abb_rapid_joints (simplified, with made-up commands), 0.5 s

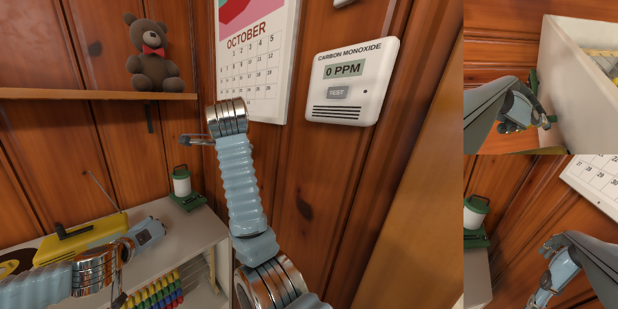R joints 78 -19 1 93 -27 -115 15, 571 84 278, 0 0 -100, 100 0 0, 108, tips 16 23 126, 25 155 127, 7 155 127, -11 156 122, -28 156 103. L joints 8 83 -24 127 5 -51 28, 511 372 33, 31 67 -68, -91 42 0, 0, tips 19 -75 127, 17 -103 128, 7 -68 82, -9 -63 71, -20 -61 62. Torso joints 390. Camera 138 16 491, 93 15 -32, 16 -99 0
T_ROB_R: MoveAbsJ [77.8,-19.4,1.3,93.0,-26.5,-115.1,15.5], v10, fine, tool0;
T_ROB_R: g_MoveTo 108.0;
T_ROB_R: Set_thumb [16.1,22.8,126.3];
T_ROB_R: Set_index [24.9,155.3,127.3];
T_ROB_R: Set_middle [6.5,155.1,127.3];
T_ROB_R: Set_ring [-11.4,155.8,122.5];
T_ROB_R: Set_little [-28.0,155.9,103.0];
T_ROB_L: MoveAbsJ [8.3,82.5,-24.5,127.3,5.4,-51.1,28.1], v10, fine, tool0;
T_ROB_L: g_MoveTo 0.0;
T_ROB_L: Set_thumb [18.5,-75.1,126.5];
T_ROB_L: Set_index [17.1,-102.9,127.7];
T_ROB_L: Set_middle [6.6,-68.2,81.8];
T_ROB_L: Set_ring [-9.0,-62.5,71.5];
T_ROB_L: Set_little [-20.4,-60.6,62.5];
Set_torso [390.1];

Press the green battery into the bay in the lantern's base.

T_ROB_L: MoveAbsJ [8.4,82.5,-24.5,127.3,5.4,-51.1,28.1], v10, fine, tool0;
T_ROB_L: g_MoveTo 0.3;
T_ROB_L: Set_thumb [16.6,-82.0,125.3];
T_ROB_L: Set_index [17.9,-97.4,126.2];
T_ROB_L: Set_middle [6.8,-68.4,76.8];
T_ROB_L: Set_ring [-9.0,-61.5,67.5];
T_ROB_L: Set_little [-19.4,-60.6,58.5];
